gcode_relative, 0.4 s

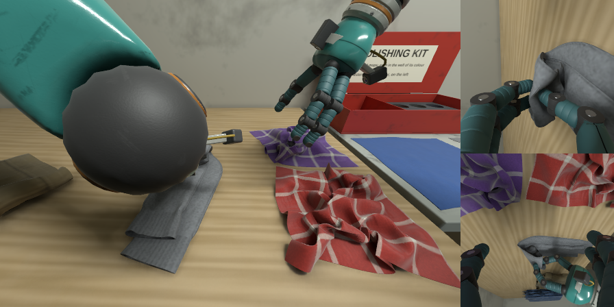R 484 -110 948, -1 48 -88, -100 0 1, 125, tips 0 -72 146, 12 71 146, -12 71 147. L 481 83 885, 83 14 -54, -53 -9 -84, 3, tips 0 9 144, 12 -12 146, -12 -10 146. Base. Head 0 33. Camera 197 0 1055, 84 0 -54, 0 -100 0

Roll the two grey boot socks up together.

T1 G91 G1 X0.0 Y0.0 Z0.0 A0.0 B0.0 C0.0 S125.1
T2 G91 G1 X-12.6 Y0.7 Z-4.3 A-0.6 B3.9 C-5.6 S0.0
